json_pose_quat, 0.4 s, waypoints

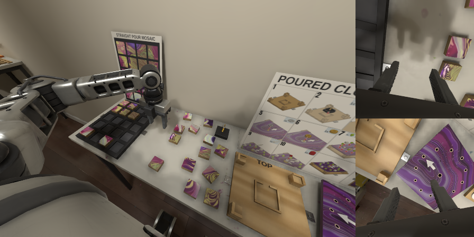R 297 -324 132, 0 0 -100, 69 -72 0, 58. L 402 264 61, 0 0 -100, -1 -100 0, 58. Base. Head 25 44. Camera 115 35 433, 65 30 -69, 42 -91 0
{"right": {"position": [0.297, -0.324, 0.132], "rotation": [0.001, -0.928, -0.373, -0.001], "gripper": 0.058}, "left": {"position": [0.402, 0.264, 0.061], "rotation": [0.001, -1.000, 0.007, 0.002], "gripper": 0.058}, "base": [0.000, 0.000, 0.000], "head": [0.436, 0.767]}

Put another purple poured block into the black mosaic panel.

{"right": {"position": [0.297, -0.324, 0.131], "rotation": [0.002, -0.928, -0.373, 0.000]}, "left": {"position": [0.395, 0.181, 0.059], "rotation": [0.001, -1.000, 0.002, 0.001]}, "head": [0.434, 0.767]}
